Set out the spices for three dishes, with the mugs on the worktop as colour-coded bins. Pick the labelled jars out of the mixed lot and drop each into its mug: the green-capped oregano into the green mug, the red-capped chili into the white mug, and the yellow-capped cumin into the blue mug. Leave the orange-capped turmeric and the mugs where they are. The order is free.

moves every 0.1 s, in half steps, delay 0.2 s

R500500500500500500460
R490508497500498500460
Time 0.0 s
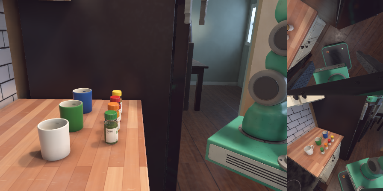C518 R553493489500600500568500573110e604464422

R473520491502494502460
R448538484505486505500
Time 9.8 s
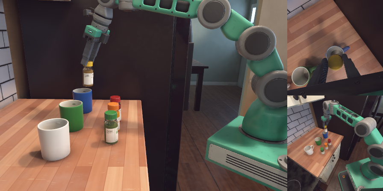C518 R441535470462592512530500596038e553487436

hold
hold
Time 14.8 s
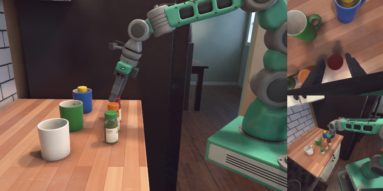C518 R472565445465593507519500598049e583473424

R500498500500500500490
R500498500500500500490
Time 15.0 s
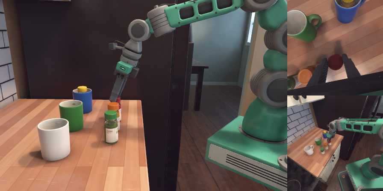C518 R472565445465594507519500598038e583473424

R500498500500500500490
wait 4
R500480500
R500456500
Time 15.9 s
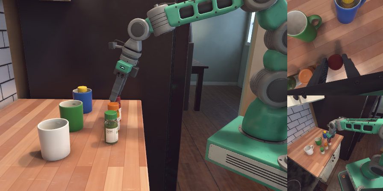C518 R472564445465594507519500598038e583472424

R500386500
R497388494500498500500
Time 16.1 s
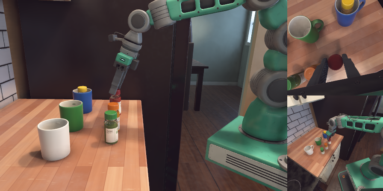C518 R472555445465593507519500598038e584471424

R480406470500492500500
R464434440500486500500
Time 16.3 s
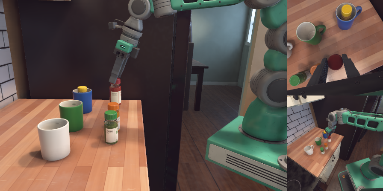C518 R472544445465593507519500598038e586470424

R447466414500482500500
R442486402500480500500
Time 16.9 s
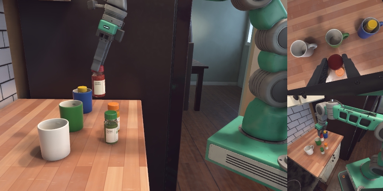C518 R459532423465594501503500600038e577472421

R439500397500480502500
R439502399498482502500
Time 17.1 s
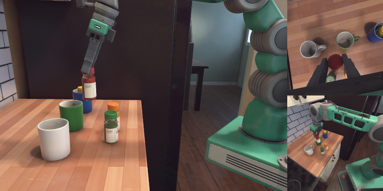C518 R453532414465594499496500600038e571474419

R442506402498484502500
R444514410498486502500
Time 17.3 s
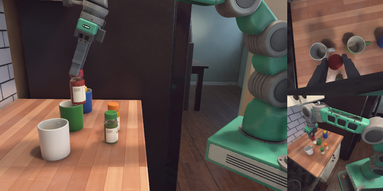C518 R449533406465594497491500600038e565477416

R457522429500488502500
R472522451
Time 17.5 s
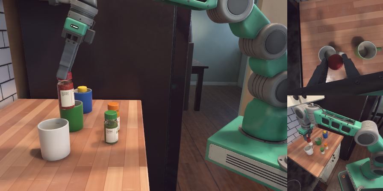C518 R442533394465594495485500599038e558482413

R487514475
R495504491498498500500
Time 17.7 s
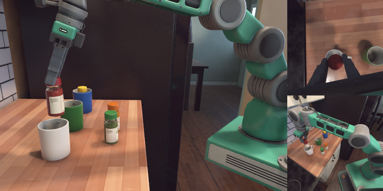C518 R438535389465594494482500598038e552487410

hold
hold
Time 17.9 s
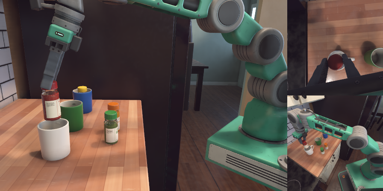C518 R437537386465593493481500598038e550489408

hold
hold
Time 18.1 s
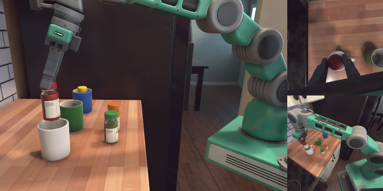C518 R436537385465593493480500598038e550489409

R500520502
R502542502
R502570502
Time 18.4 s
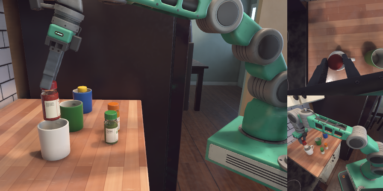C518 R436537386465593492480500598038e550489409

R502582502
R502590500
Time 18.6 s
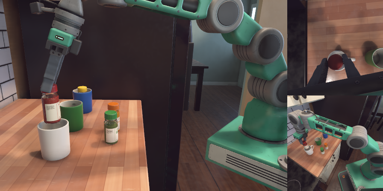C518 R436541386465593492480500598038e550489409

R500582500
R500564500
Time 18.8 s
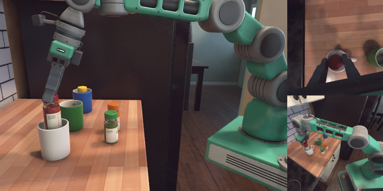C518 R437549386465593493480500598038e551489409

R500542500500500500514
R500520500
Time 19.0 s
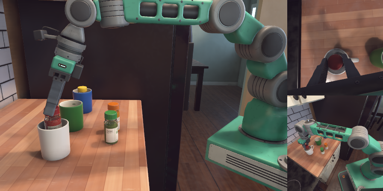C518 R436557386465593493480500598038e551490409

hold
hold
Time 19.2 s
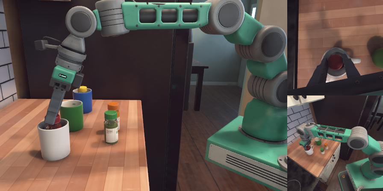C518 R436562386465593493480500598038e551490409

hold
hold
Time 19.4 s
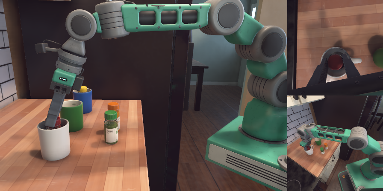C518 R436563386465594493480500598038e551490409

hold
hold
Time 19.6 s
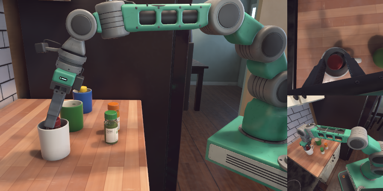C518 R436563386465593493480500598052e551490409

R502482502
R509462505
R530446516500502500500
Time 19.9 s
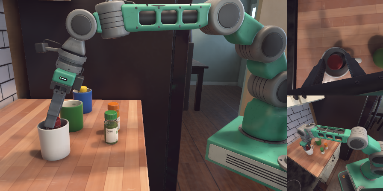C518 R436563386465593493480500598052e551490409

R556448527502504498510
R579460539502504498500
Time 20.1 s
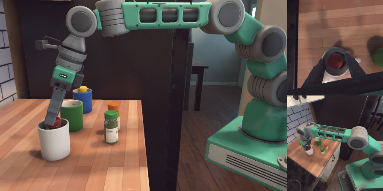C518 R437561386465593493480500598052e552489409

R592476545501504496500
R599494550501506494500
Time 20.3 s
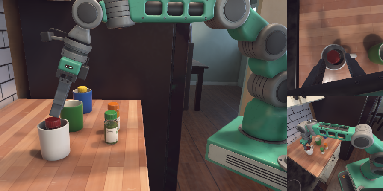C518 R440556388465593493481500598052e557485411

R601498552501508494500
R599500550501508494500
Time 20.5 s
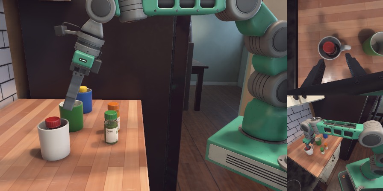C518 R450552392466594494482500598059e565479413

R594500547501506494500
R575500537501506496500
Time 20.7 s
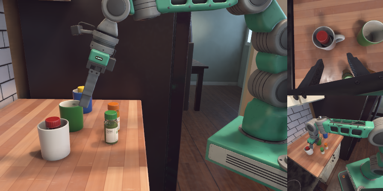C518 R459551397467594495485500599062e573475415

R552502526500504496500
R528502515
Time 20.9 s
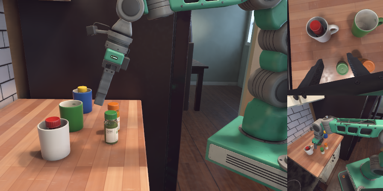C518 R469551402468595496487500599062e582472417

hold
hold
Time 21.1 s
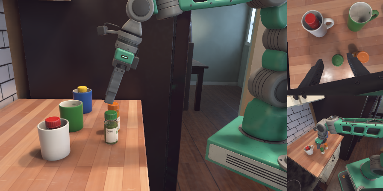C518 R474551404468595496488500599062e587470418

hold
R498514500
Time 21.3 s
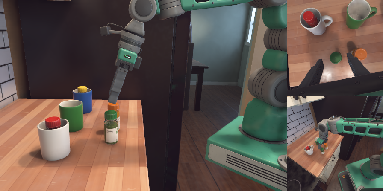C518 R476551405469595496488501599062e588470418

R496532500
R492552499
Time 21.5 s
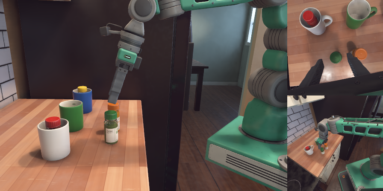C518 R476552405469595496488500599062e588470418

R490556499
R492548499
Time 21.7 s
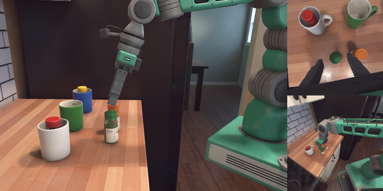C518 R475553405469595496488500599062e587470418

R496536500500500500460
R496520500500500500460
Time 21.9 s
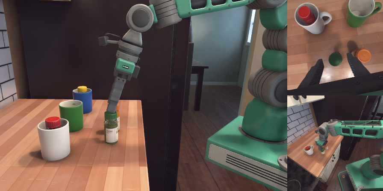C518 R474560405469595496488500599062e585471418

R498510500500500500460
hold
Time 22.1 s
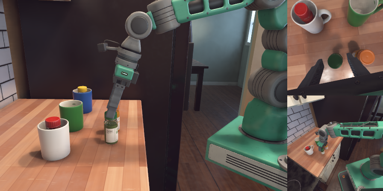C518 R474564405470595496488500599062e583472417

R500500500500500502460
R500500500500500502460
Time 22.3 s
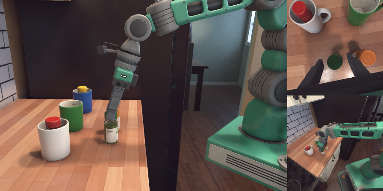C518 R473565405470595496488500599059e582472417

R500500500500500500460
hold
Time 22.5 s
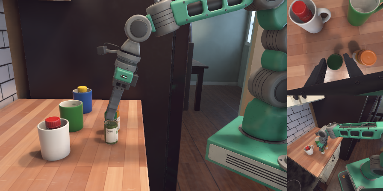C518 R473565405469595496488500599041e583472417

hold
hold
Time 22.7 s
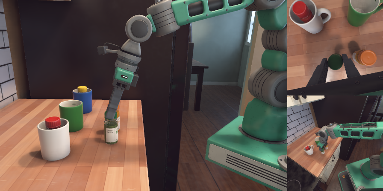C518 R473565405469595496488500599038e583472417

R500482500
R496460502500502500500
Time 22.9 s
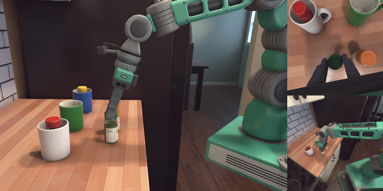C518 R473565405469595496488500599038e583472417

R483430510500504500500
R470412520500506500500
